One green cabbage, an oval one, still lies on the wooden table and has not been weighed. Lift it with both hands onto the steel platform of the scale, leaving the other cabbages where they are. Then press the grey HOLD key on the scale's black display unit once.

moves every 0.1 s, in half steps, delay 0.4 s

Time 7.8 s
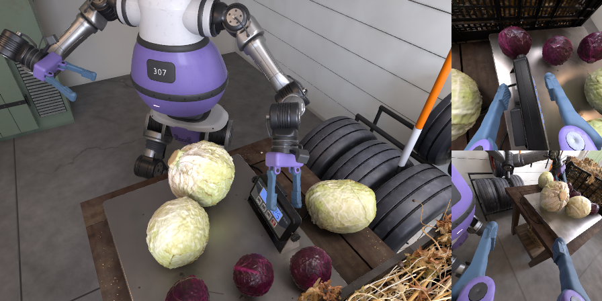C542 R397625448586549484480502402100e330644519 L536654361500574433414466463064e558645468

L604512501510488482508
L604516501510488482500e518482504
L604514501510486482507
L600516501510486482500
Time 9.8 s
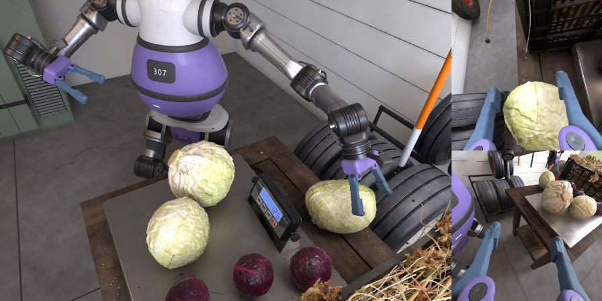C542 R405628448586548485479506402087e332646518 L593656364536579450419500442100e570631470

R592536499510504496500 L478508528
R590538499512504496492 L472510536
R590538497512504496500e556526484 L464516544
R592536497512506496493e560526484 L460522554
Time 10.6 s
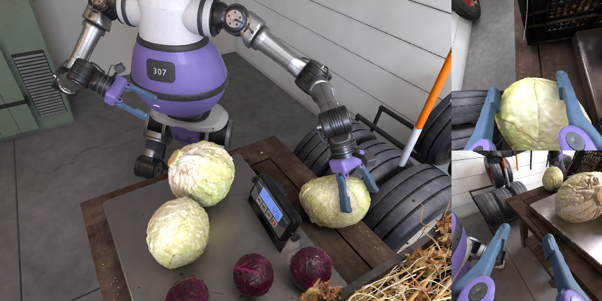C542 R443643449588546488475522406061e351657510 L589661371537577448419499441100e576632478

R568528498508504498500e538504490 L466530552
R528512498e496488486
Re472478484 L494530510
R518512496504502498491e490484486 L490530520
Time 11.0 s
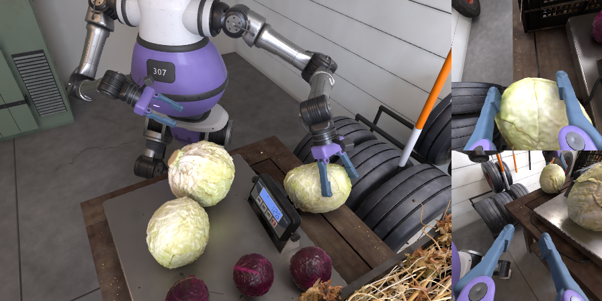C542 R466652449589544489473532409047e365661507 L579661385536577448419498441100e582629488

R558528500508502496500 L476530542
R582542502510504496500 L468530554
R586550503512504498500 L470530550
R580554506512504498500 L476530542
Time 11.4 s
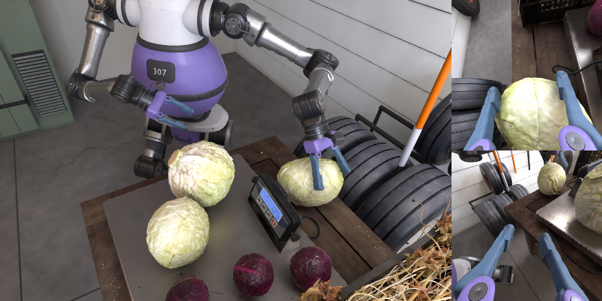C542 R473655449589544489472535411047e367660504 L576661389536577448419498441100e585628492

R570554508510504496500 L482530534
R554548510508504496500e532506502 L488530524
R538534506506504498500e512492488
R524522502504502500500e504490488 L496530510
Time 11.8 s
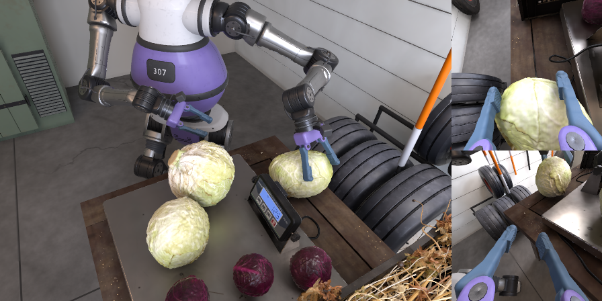C542 R490665450590542490471543414038e377661503 L570661398536577448419498441100e586629497

Re502494494
hold
R500502498
hold
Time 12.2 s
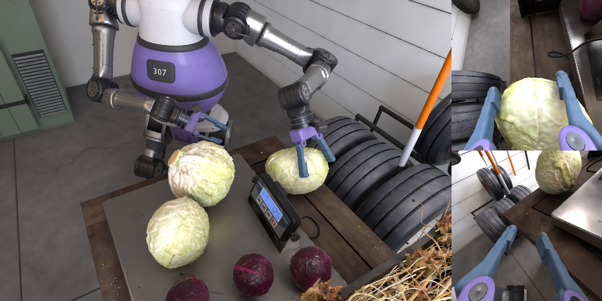C542 R500673452591541490470548418038e385662503 L568661400536577448419497441100e586630499

L494530516
L488530524
L484530532
L480530538
L474530544
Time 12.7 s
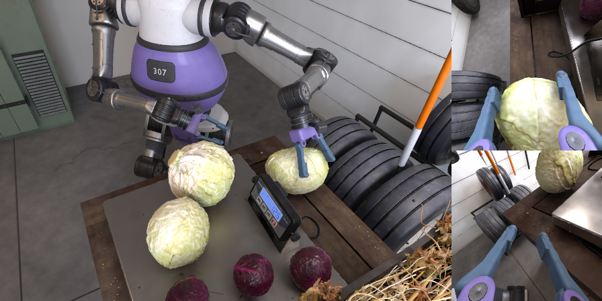C542 R501674452591541490470548418038e385661503 L568661400536577448419498441100e586630499

L470530552
L466530556
L464530560
L464530562
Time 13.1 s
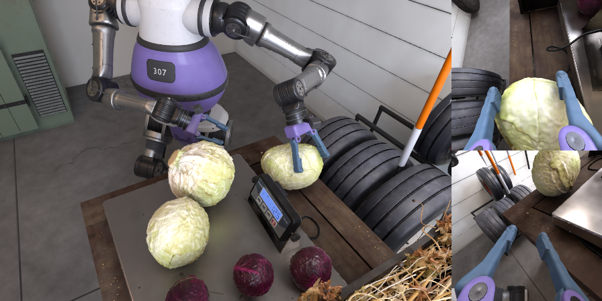C542 R501674452591541490470548418038e385661503 L565661405536577448419497441100e586631502

L462530562
L464530560
L468530554e504500516
L474530548e512480510
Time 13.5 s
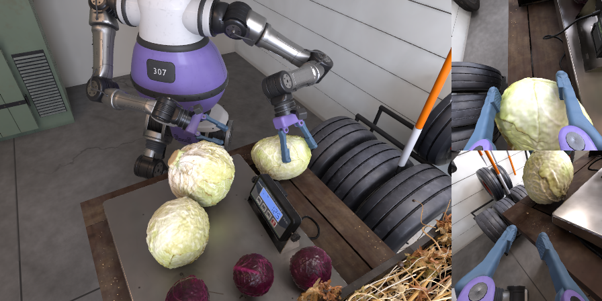C542 R501674452591541490470548418038e385661503 L557661416536577447419497441100e585635507

L478530542e512476504
L480530538e508484502
L484530532e506484500
Le508480496
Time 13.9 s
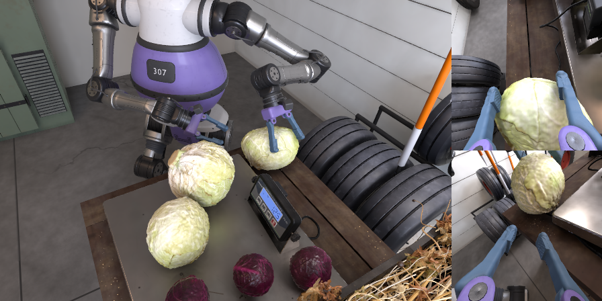C542 R501674453591541490470548418038e385661503 L551661426535577447419497441100e585637511

L500520506e510476492
L506516498e506482492
L510514494e504488496
L510512494e502494498
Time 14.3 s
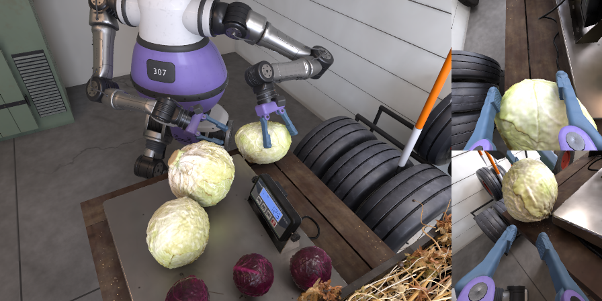C542 R501674452591541490470548418038e385661502 L546663433535578449419498441100e587633512

L510510492
L510508490
L512506490
L510502490
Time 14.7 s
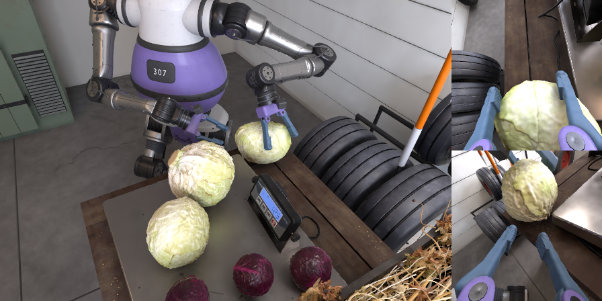C542 R501674452591541490470548418038e385661502 L547663431535579449419498441100e588630511

L510500488
L510498486
L510494486
L510492486
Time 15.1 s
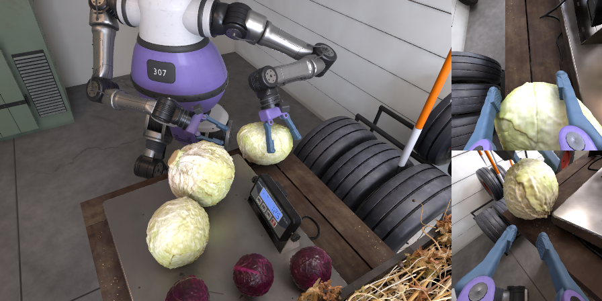C542 R501674452591541490469548418038e385661502 L549665429536579450419499441100e588630510

L510488484
L508490488
hold
L500500500
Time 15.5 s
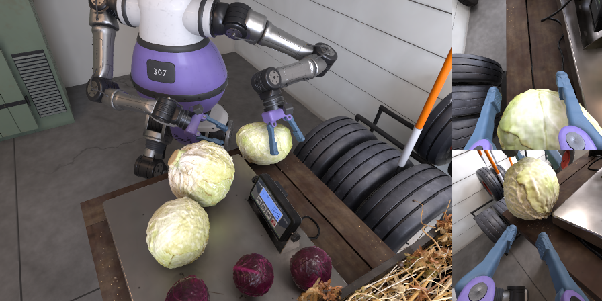C542 R501674452591541490469548418038e385661502 L552664426536579450419500442100e588629510

hold
hold
hold
hold
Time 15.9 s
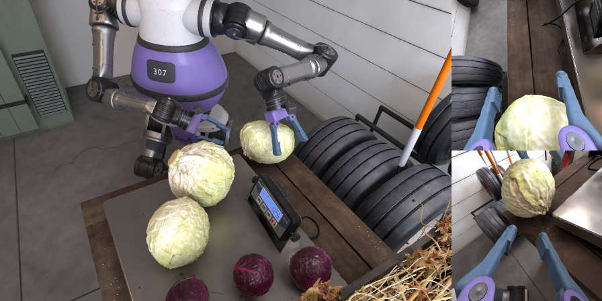C542 R501674452591541490469548418038e385661502 L553662424536579450419500442100e588629509

hold
hold
hold
hold
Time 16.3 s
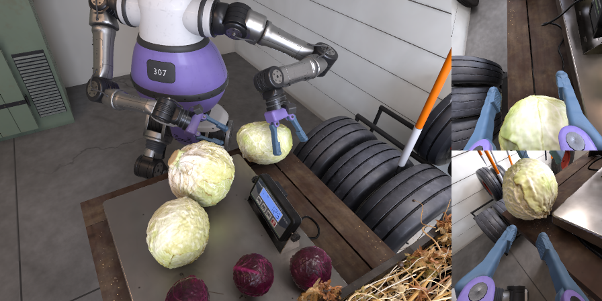C542 R501674452591541490469548418038e385661502 L553662424536579450419500442100e588629509

hold
hold
hold
hold
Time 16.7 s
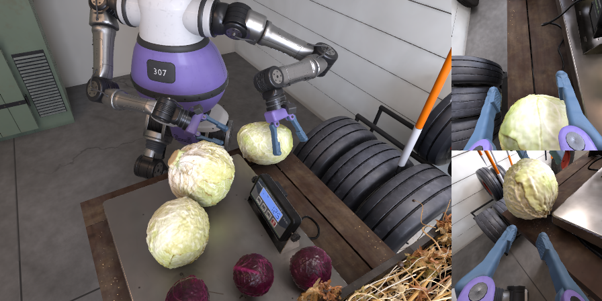C542 R501674452591541490469548418038e385661502 L553662424536579450419500442100e588629509

hold
hold
hold
hold
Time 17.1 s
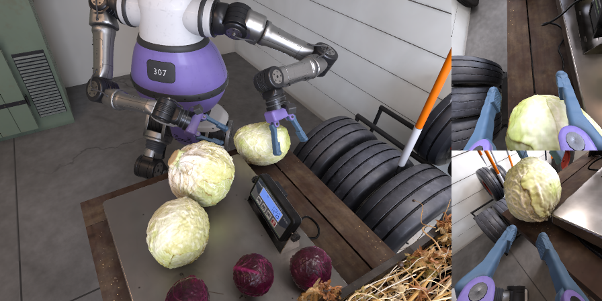C542 R501674452591541490469548418038e385661502 L553662424536579450419500442100e588629509

R502500500e498494496 L502498496500498506500
R504502498498500498500e496490492 L504496494502498514500
R504504498496500498500e494490490 L506496490504496520500
R504502498496500500500e496492490 L508496488504494526500
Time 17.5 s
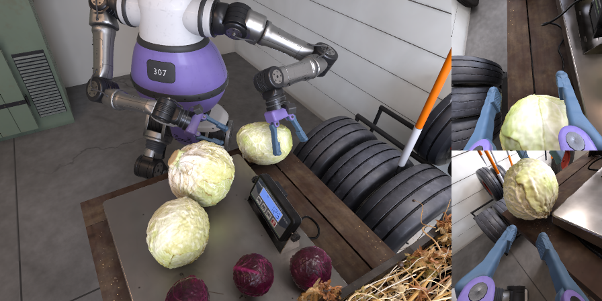C542 R501674452591541490469548418038e385661502 L553662424536579450419500442100e588629509

R506502498494498500500e500496494 L508498490504494532500
R508504498492498498500 L508502498506496534500
R508504496492498498500 L508506504506496532500
R508504496494498498500 L508508508506494532500
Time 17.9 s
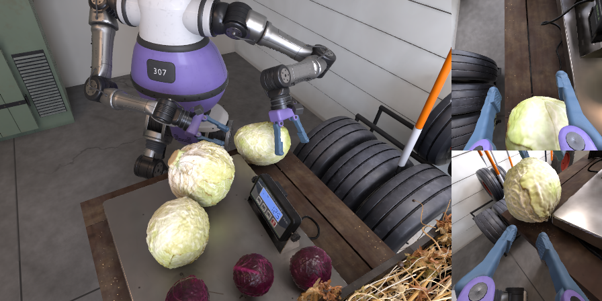C542 R502675452591540490470547417038e385660501 L554661422527584453421491439100e588631510

R510504498492500498500 L508512510506492534500
R512504498490500498500e504494494 L506514514506494534500
R512506496490498498500e502488488 L506516516506494534500
R512506494490498498500e504490490 L508516518506494534500
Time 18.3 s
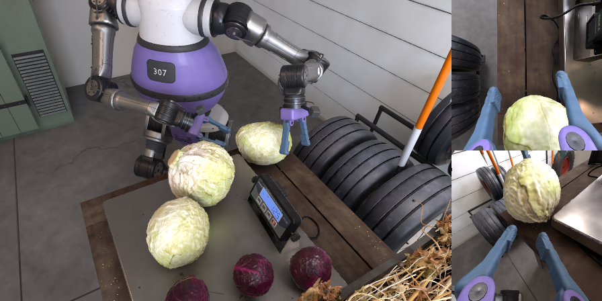C542 R503675451592539489472543414038e385659500 L556662422507590457428474436100e585638514

R512506496490498498500e506492492 L508518520506494534500
R510506498492498498500e504494494 L506518520506494532500
R510504498492498498500e504494494 L506518518506494532500
R508504496492500500500e504492492 L506518518506494534500
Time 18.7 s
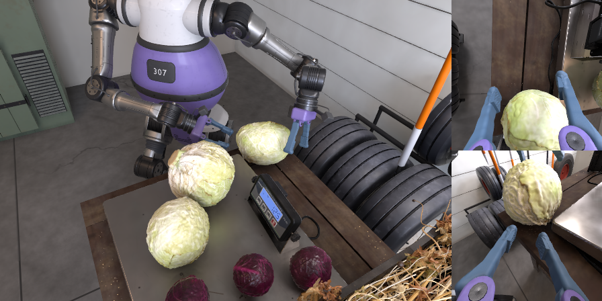C542 R506677451592536487473537411038e386658499 L557665425484590460440459431100e581645519

R508504496494500500500e504492492 L502518518506494534500
R508502498494498498500e504494494 L500520518506494534500
R506502500494498498500e502494494 L496524516506494532500
R504504498e500492494 L490524514506496528500
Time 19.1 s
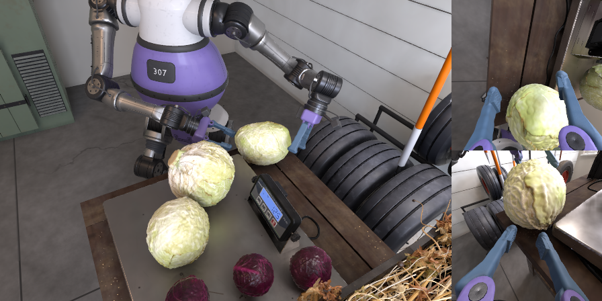C542 R508678450593534486475532409038e388657498 L558668429466586462453450427100e576652524

R504502498496500500500 L486522510504498520500
R502502498 L486520504502498514500
R502502500 L492510502
hold
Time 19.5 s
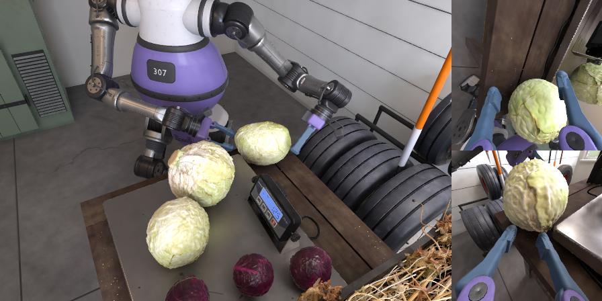C542 R510678450593533485476527407038e388655496 L558674433444575464473443423100e571657527

L500500500502500500500
hold
hold
Re492482484
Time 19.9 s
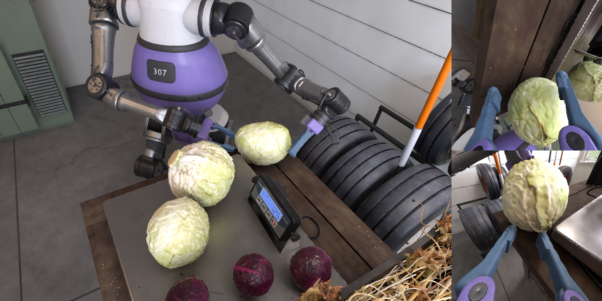C542 R511679449593532485476526407038e389655496 L556677434438570464479441422100e568660528

Re488464470
Re488458468
Re492460472
Re496462476
